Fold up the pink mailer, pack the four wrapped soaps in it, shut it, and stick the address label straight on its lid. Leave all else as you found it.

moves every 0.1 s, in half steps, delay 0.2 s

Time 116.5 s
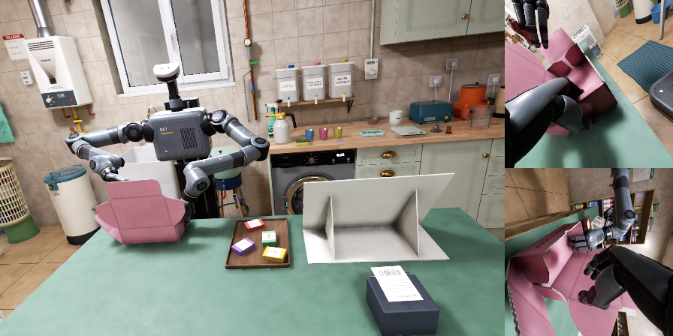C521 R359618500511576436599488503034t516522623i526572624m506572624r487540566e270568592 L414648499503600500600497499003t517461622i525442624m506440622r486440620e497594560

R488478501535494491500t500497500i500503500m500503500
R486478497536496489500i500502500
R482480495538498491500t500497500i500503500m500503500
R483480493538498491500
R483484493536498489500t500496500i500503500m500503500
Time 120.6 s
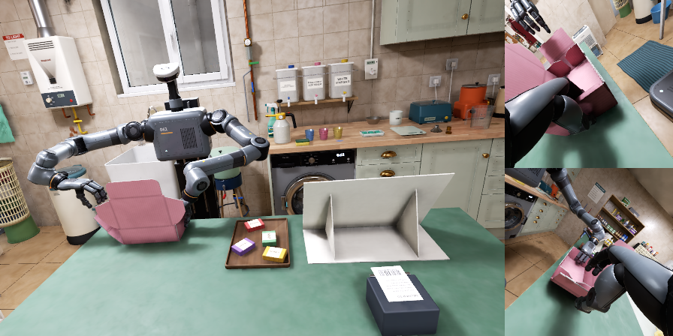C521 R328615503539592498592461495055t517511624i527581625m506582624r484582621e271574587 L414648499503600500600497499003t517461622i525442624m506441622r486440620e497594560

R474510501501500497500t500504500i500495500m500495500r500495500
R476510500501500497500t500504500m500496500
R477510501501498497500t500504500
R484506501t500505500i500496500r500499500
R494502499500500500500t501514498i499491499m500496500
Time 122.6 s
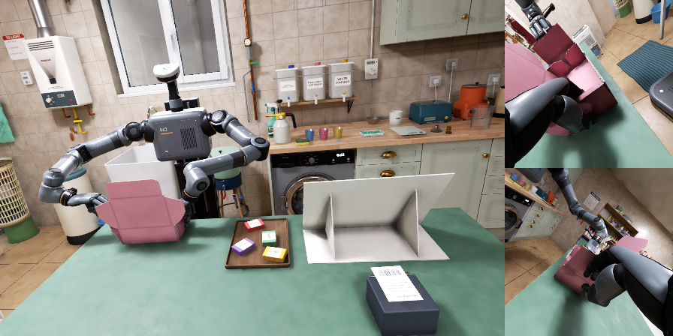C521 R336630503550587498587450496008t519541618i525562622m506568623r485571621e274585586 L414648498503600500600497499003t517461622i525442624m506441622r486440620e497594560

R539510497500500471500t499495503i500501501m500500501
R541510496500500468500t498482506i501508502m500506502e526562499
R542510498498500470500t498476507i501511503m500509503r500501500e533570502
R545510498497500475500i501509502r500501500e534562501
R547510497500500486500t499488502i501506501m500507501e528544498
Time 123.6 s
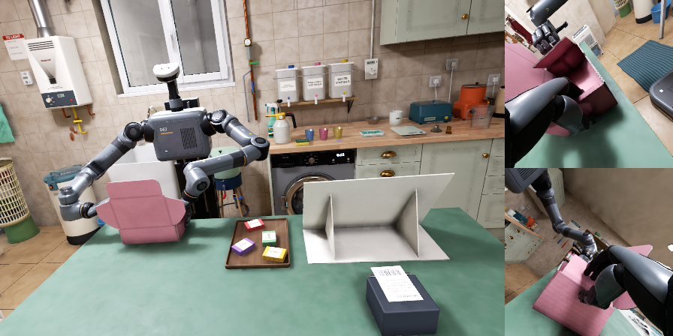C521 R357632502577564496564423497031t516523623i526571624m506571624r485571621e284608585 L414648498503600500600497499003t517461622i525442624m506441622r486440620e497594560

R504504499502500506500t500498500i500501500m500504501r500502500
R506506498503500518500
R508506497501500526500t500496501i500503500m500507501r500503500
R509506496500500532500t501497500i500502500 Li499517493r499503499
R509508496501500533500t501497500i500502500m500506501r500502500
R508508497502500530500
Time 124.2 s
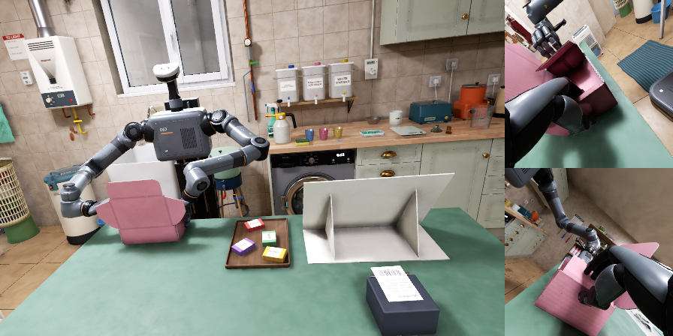C521 R358634502568573497573432496037t516520624i526574625m506575625r485574621e282603583 L414648498503600500600497499003t517461622i525442624m506441622r486440620e497594560

R508510497502500530500t500499500i500501500r500501500
R509512499500500532500m500498499
R509510499499500527500m500497499 Lt504472486r499503499
Rm500497499
Rm500497500
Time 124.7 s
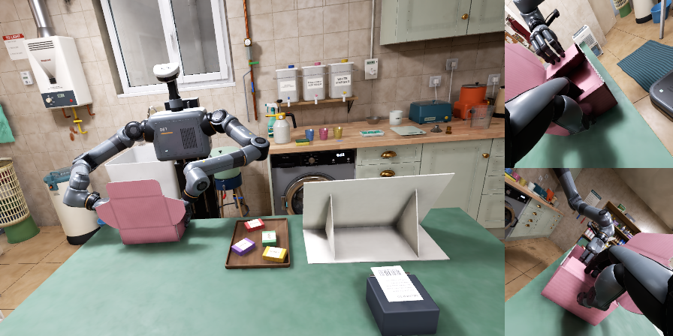C521 R359636502544590498590456496042t517518623i526575625m506578625r485575621e279594579 L414648498503600500600497499003t517461622i525442624m506441622r486440620e497594560

R499502498
Rm500497500
hold
Rm500497500
R499504498501500502500t500502500i500498500m500498500r500498500
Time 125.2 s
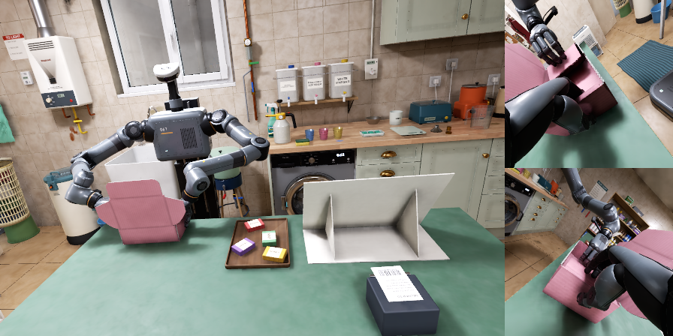C521 R360637502541591498591459496042t517518624i526576625m506577625r485575621e279594579 L414648498503600500600497499003t517461622i525442624m506441622r486440620e497594560

R502512499500500514500t500506499i500497499m500498499r500495500e498482489
R503520498500502529500t500507499i500496499
R503520498502502535500
R502518499501500533500i500498500m500499500
R499518498501500533500t500502500i500498500m500498500r500499500
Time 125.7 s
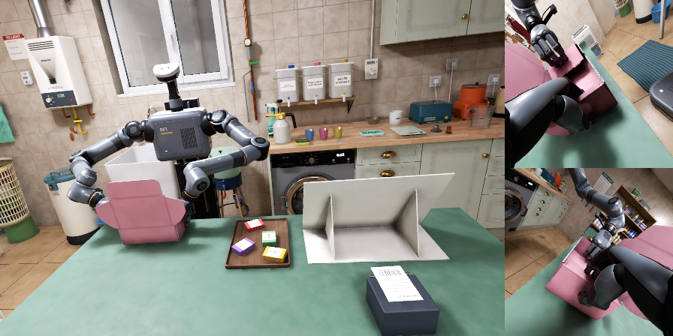C521 R360639502528596498596472495034t517523623i526573624m506575624r485571621e279590575 L414648498503600500600497499003t517461622i525442624m506441622r486440620e497594560

R499518498502500530500
R499512498501500519500t500502500i500497500m500498500
R500506500500500507500t500502500m500498500
Rt500502500i500497500r500499500
Rt500502500i500497500m500498500
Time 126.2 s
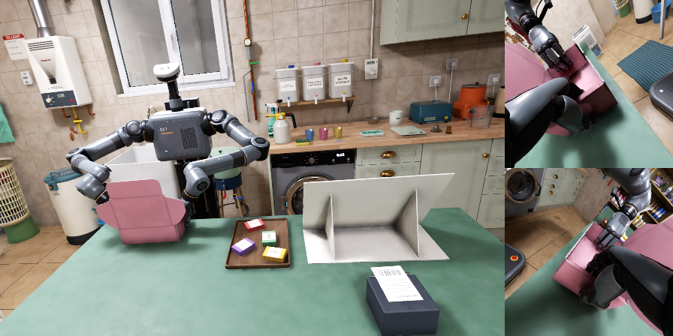C521 R359643502506600500600494495030t517526623i526572624m506573624r485570621e281587571 L414648498503600500600497499003t517461622i525442624m506441622r486440620e497594560

Rt500502500m500498500
Ri500497500m500498500r500499500
R499504498501500502500t500502500i500497500m500498500
R499512498501500504500i500497500m500498500
R500520500499500506500t500502500i500497500m500498500r500499500
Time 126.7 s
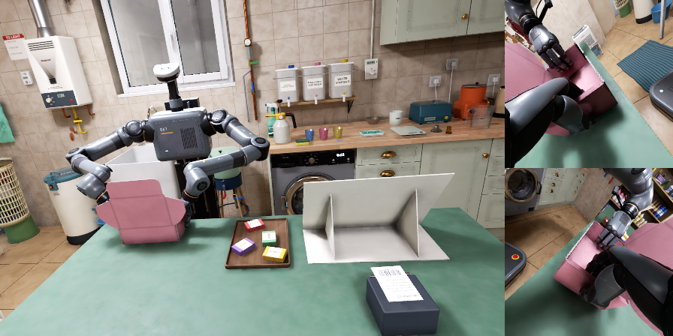C521 R359643502505600500600495495025t517529623i526570624m506571624r485570621e281587571 L414648498503600500600497499003t517461622i525442624m506441622r486440620e497594560

R502522499500500507500t500503499i500496499m500498500
R502518499t500505499i500495499m500497500r500499500
R497512499501500497500t500506499r500499500
R493510500499500491500t500507499i500495500r500499500
R490508500501500487500t501508498r500498500
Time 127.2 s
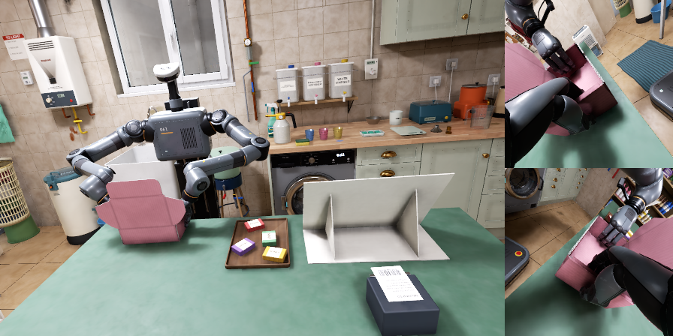C521 R359646502501600500600499495022t517530623i525567624m506568624r486568621e282588570 L414648498503600500600497499003t517461622i525442624m506441622r486440620e497594560

R490508500501500484500t501508498i499493499m500497499
R487510499500500483500t501508498i499492498m500496499r500497499
R487508499499500481500t501508497i499491497m500495498
R487508499499500481500t501510497i499489497m500493498r500496499
R487508499501500480500i499488497
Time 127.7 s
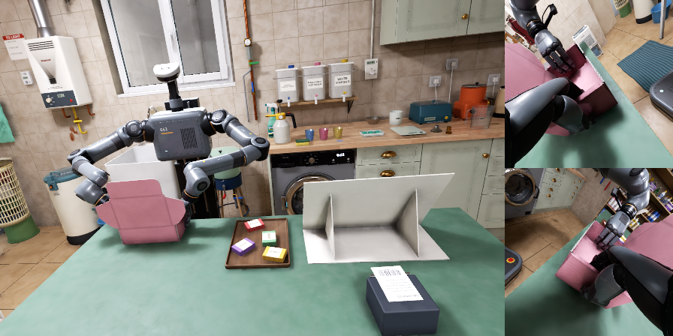C521 R358646502515599499599485496020t517533622i525568625m506569625r486568621e280590574 L414648498502600500600498499003t517461622i525442624m506441622r486440620e497594560

R488506501501500480500t501510498i499487497m500492498
R490506500500502483500t502510497i499486496e496506512
R492504498t502510497i499485496m500491497r500494498e497502507
Rt502511497e499502503
R496504498499500498500
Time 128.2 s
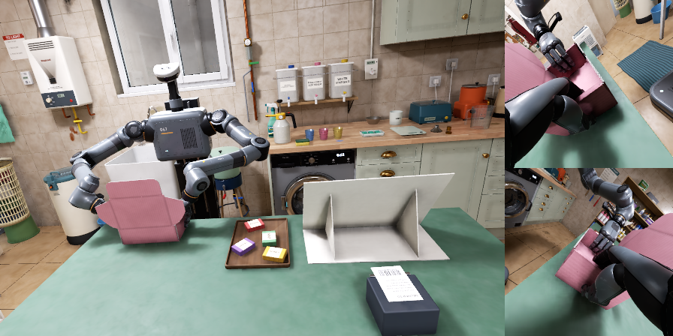C521 R358647502530595499595470496018t517535621i525569625m506569625r485569622e280593577 L414648498502600500600498499003t517461622i525442624m506441622r486440620e497594560

Rt502512497i499486496m500492497
Rt502513496i499486496m500492497
Rt502514495i499485495m500491497r500496499
Rt502515495i499485495
R497506499t502516494i499485495m500492497r500496499 Lt505473487r499503499
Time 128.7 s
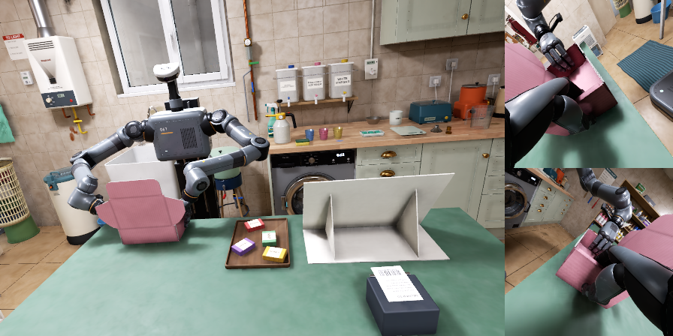C521 R357647502532595498595468496011t517537621i525565624m506565624r486566620e280593577 L414648498503600500600497499003t517461622i525442624m506441622r486440620e497594560

R497510499t503517494i499485495m500492497
R499514498t503514495i499487496
R502518499t502511496i499489496m500494498
R502518499500500507500t502509497i499489497m500495498
R503518498503500518500i499490497r500498500
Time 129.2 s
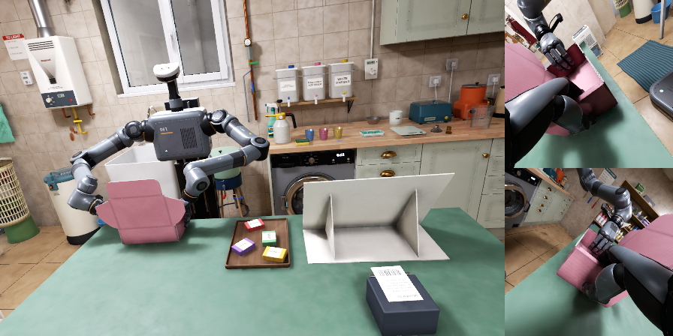C521 R357647502532595498595468496006t517540621i525561624m506562623r486564620e280593578 L414648498503600500600497499003t517461622i525442624m506441622r486440620e497594560

R506518498503500522500t502510496i499491497m500496499r500499500 L503508501
R506518498501500523500t501510497
R506516498501500523500t501509497
R506516498503502525500i499492498m500497499
R506518498503502525500
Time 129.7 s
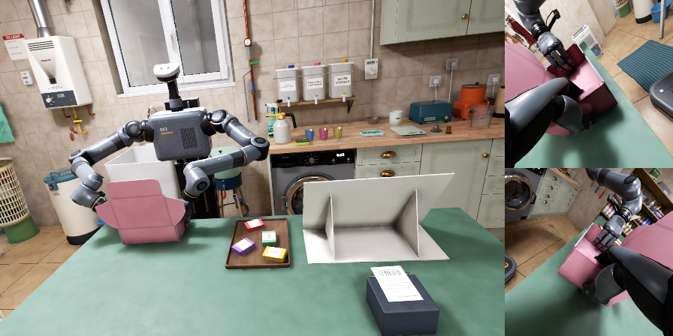C521 R357647502518598498598482496005t517540620i525561624m506562623r486563620e280590575 L414648498503600499600497499003t517461622i525442624m506441622r486440620e497594560

R506518498501500523500
R504518499501500516500
R503520501i499493498m500498500
R500520500
R500518500
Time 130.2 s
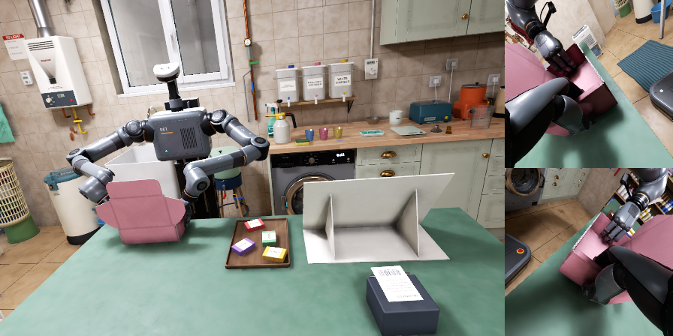C521 R357648502498600499600502495006t517538621i525561624m506561623r486563620e282588570 L414648498503600500600497499003t517461622i525442624m506441622r486440620e497594560

Lr499503499
Lm500511494r499503499
Rt502512496 Lr499503499
R500510500t503522490i499487495m500494498r500498500 Lr499503499
R500506500t505530485i499482493m500492497r500497499 L503508501r499503499
R503504501t505529485m500491497r500497499 Lr499503499
Rt505529485i498481492m500490496r500497499 Lr499503499
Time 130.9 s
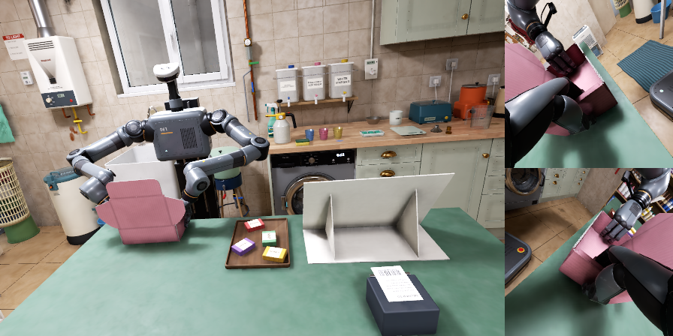C521 R357649502498600500600502495004t517540620i525560623m506561623r486562620e282588570 L414648498503600500600497499003t517461622i525442624m506441622r486440620e497594560

Lr499503499
Rt505529484 Lr499503499
Rt505529485 Lr499503499
R503506501501500504500t505526487i499483493m500492497r500498500 Lr499503499
R504510499501500509500t504524489i499484494 Lr499503499
R504514499502500511500t504522489i499485494m500493497 Lr499503499
R503516501501500512500t504522490i499486495 Lr499503499
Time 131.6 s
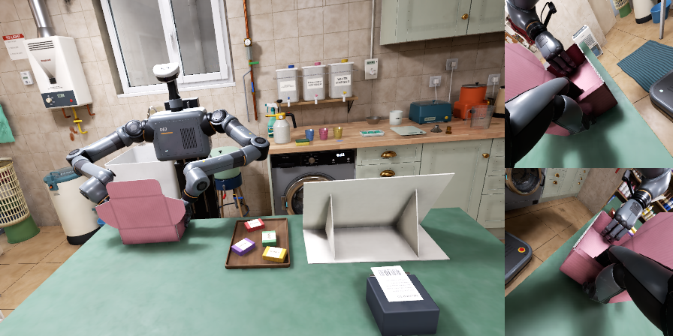C521 R357649502496600500600504495003t517540621i525560624m506561624r486561620e282588570 L414648498503600500600497499003t517461622i525442624m506441622r486440620e497594560

R502520499501500512500t504521490 Lr499503499
R502522499502500511500i499487495m500494498 Lr499503499
R500522500503500508500t503520491r500498500 Lr499503499
Lr499503499
Lr499503499
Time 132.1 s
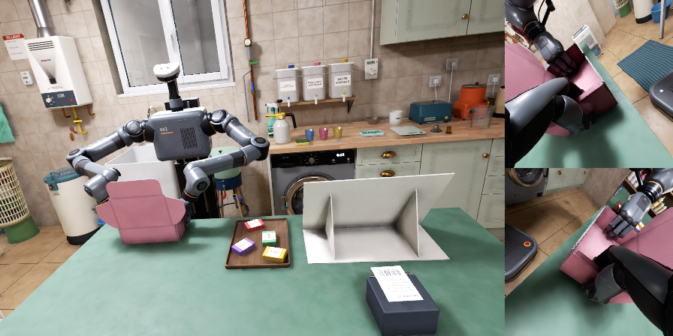C521 R357649502486599500599514495004t517539621i525559623m506560623r486561620e284588567 L414648499503600499600497499003t517461622i525442624m506441622r486440620e497594560

Lr499503499
Rt503521491r500497499 Lr499503499
R497512499502500496500t504529485i499482493m500492497r500496499 L502500499r499503499
R497498499500500490500t505530484i499482492e491492508 L502490499r499503499
R497484499501500487500t505531484i498481492m500490496 L502480499r499503499
R498470501500500486500r500495498 L501474502t504473487r499503499
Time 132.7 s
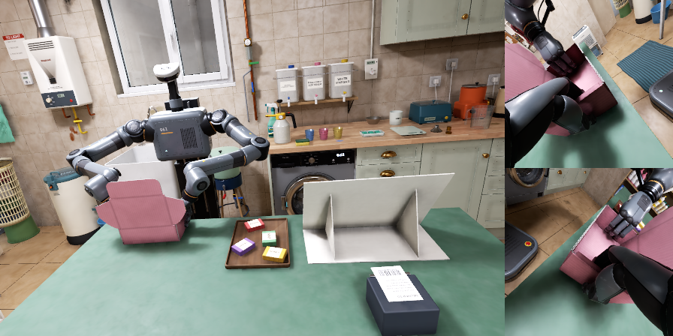C521 R357649502489599500599511495004t517539621i525559624m506560623r486560621e283587567 L414647498503600500600497499003t517461622i525442624m506441622r486440620e497594560

R499474503499500488500 L501480502r499503499
R498488501 Lr499503499
Ri498479491
R501500497 Lr499503499
hold
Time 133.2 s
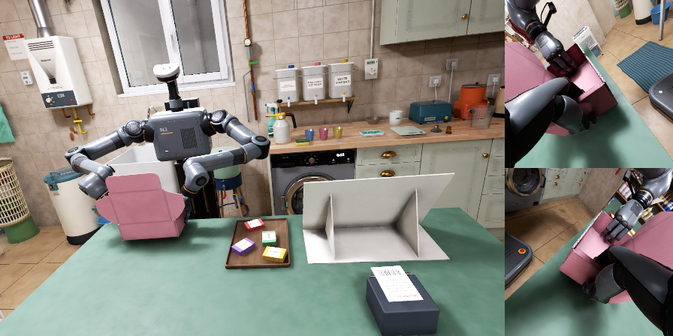C521 R357644502497600500600503496003t517540621i525560624m506560624r486560621e281586569 L414643499503600500600497499003t517461622i525442624m506441622r486440620e498592559

B506500500
B520500500
B535500500
B542500500
B538500500
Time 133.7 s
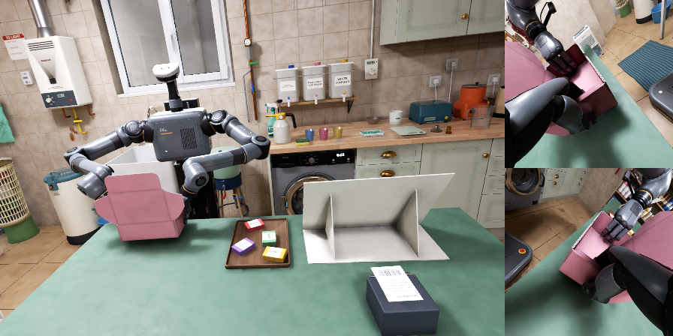C521 R358643498497600499600503496003t517540621i525559624m506560624r486560621e281585566 L414642494503600499600497499003t517461622i525442624m506441622r486440620e498592556

L500500500 B525500499
hold
hold
hold
hold
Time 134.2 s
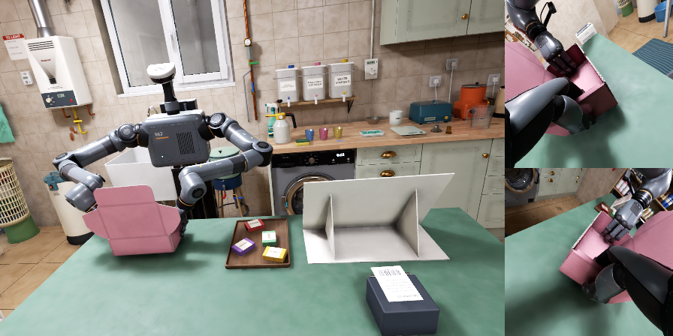C521 R358645481497600501600503495003t517540621i525559624m506560624r486560621e282585550 L415644477503600501600497499003t517461622i525442624m506441622r486440620e499592540

hold
hold
hold
hold
hold
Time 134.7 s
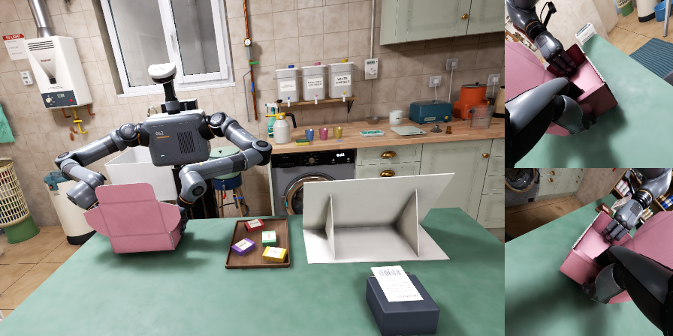C521 R358645482497600501600503495003t517540621i525559624m506560624r486560621e282586551 L415644479503600501600497499003t517461622i525442624m506441622r486440620e498592540

hold
R518504478500498500500 L519504482500498500500
R536504458500496500500 L536506468500494500500
R544502455500494500500 L544504465500494500500
R545502457500494500500 L543502468500494500500
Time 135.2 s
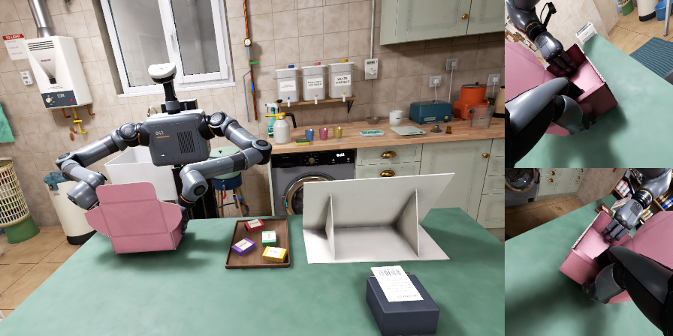C521 R362645479497600500600503497003t517540621i525559624m506560624r486560621e286588546 L418643476503600500600497501003t517461622i525442624m506441622r486440620e499592541

R543500456500494500500 L542502466500494500500
R540502456498496501500 L541502464500494500500
R541502454498496501500 L541504464500494500500
R541504457500496500500 L539504468499494498500
R526508475 L525510480
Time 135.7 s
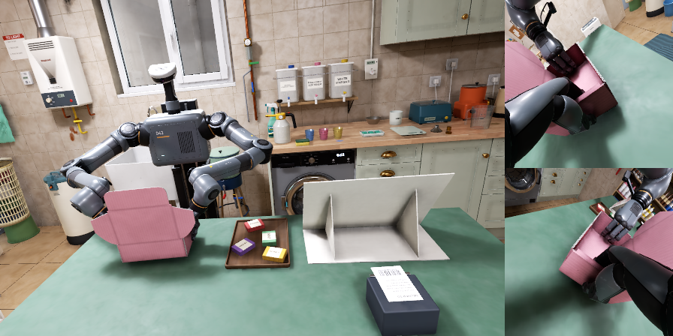C521 R372646468497600500600503502003t517540621i525559624m506560624r486560620e296591536 L429644468502600500600498505003t517461622i525442624m506441622r486440620e499591541

R507514493 L508514494
R498514501 L498514504
R497510502 L497510502
R498506501
hold
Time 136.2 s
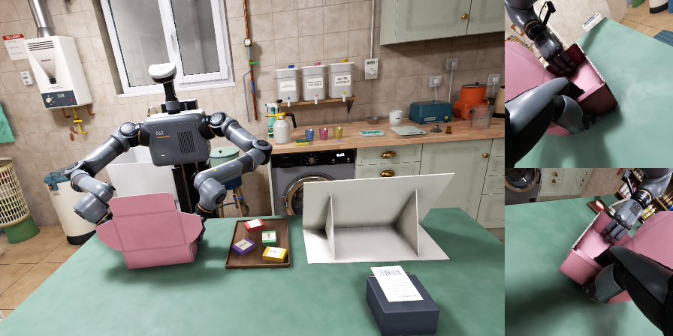C521 R376648463497600500600503504003t517540621i525559624m506560624r486560621e303593531 L433647464503600500600497507003t517461622i525442624m506441622r486440620e498592540

hold
R500496500t504524489i499483492m500491496r500496499 L500496500t503480492i499513495m500509495r499502499
R500492500t503516494i499488496m500494498r500498499 L500492500t502487495i500509497m500506497r499501500
R500492500t501505498i500496499m500498499r500499500 L502492499500500500500t501495499i500503499m500502499
R500494500t500500499i500501500m500501500r500501500 Lt500500499i500499500m500499500r500499500
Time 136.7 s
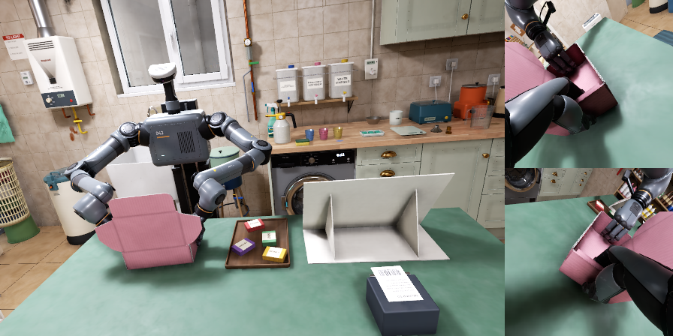C521 R376648463497600500600503504004t517539621i525559624m506560624r486560621e303593531 L433647464503600500600497507004t517462622i525442624m506441622r486440620e498592540

Rt500499500i500501500m500501500r500501500 L501498502t500501500i500499500m500499500r500499500
Rt500499500i500502500m500502500r500502500 Lt500501500i500498500m500498500r500498500
Rt500499500 L500498500t500501500r500498500
Rt500498500i500502500m500503500r500503500 Lt500502500i500498500m500498500r500497500
R500498500i500502499 Li500497500m500498500r500498500
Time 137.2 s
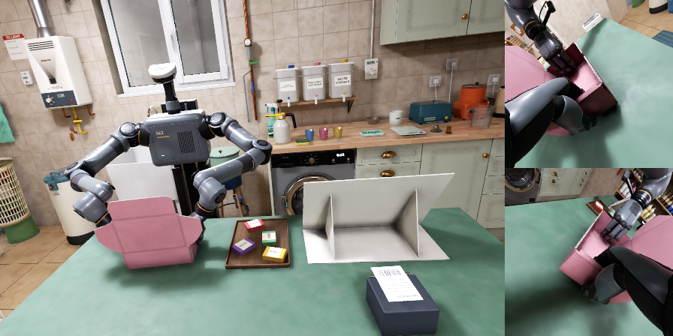C521 R376647463497600500600503503009t517537622i525562625m506563624r486563621e303593531 L433646464503600500600497507009t517464623i525439625m506438622r486438620e498592540

R501498502500498500500r500501500 Li500498500r500501500
Rt500498500m500499500 Lt500503500r500501500
Rt500494501i500502501m500501500r500502500 Lt500506500i500498500m500497501r500498500
R500498500t500493502i500502501m500502500 L500498500t500507501i500497500m500497502r500496501
Rt500493502i500502501 Lm500498502
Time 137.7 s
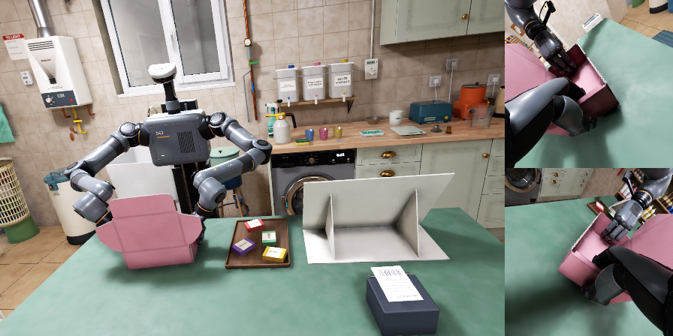C521 R376647463497600500600503504014t517534622i525565624m506564624r486565621e303593531 L433646464503600500600497507015t517468623i525436625m506436622r486437620e498591540

Ri500501500r500501500 Lm500499501
R500496500499500498500t500496500i500502500m500502500r500502500 L501496502501500502500t500503500i500498500m500498500r500498500
R498484501500500486500 L501482502500500514500i500498500m500498500
R496468501502500472500i500502500m500502500r500502500 L503470501498500528500t500503500i500498500m500498500r500498500
R493460500503500466500t500498500i500502500m500502500r500502500 L506462501497500534500i500498500m500498500r500498500
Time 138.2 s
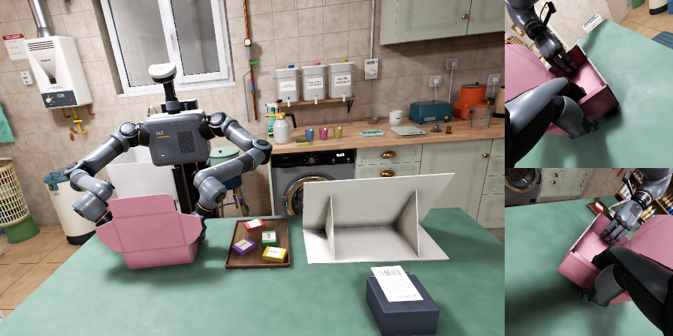C521 R377646463499600500600501504024t517527623i525567625m506567624r486567621e303593531 L433645464501600501600499507024t517474623i525433625m506433624r486433621e498591540

R494460499501500470500 L506462501497500531500
R501458497500500490500e492484498 L501458497500498510500t500501500e508486502
R503452493500500514500 L496454491503498486500e500464483
R506450491499500530500 L494450487502500472500
R507454493497500531500t500501500i500498500m500498500r500498500 L493454490503500469500t500498500i500502500m500502500r500502500
